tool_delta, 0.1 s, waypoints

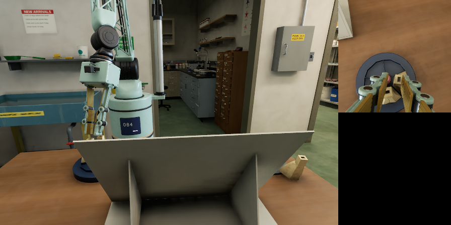R -283 250 636, -12 93 -36, -95 0 32, 29. Camera 399, -1 29 96, 100 2 0

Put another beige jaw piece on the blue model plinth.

R489433484505503488506
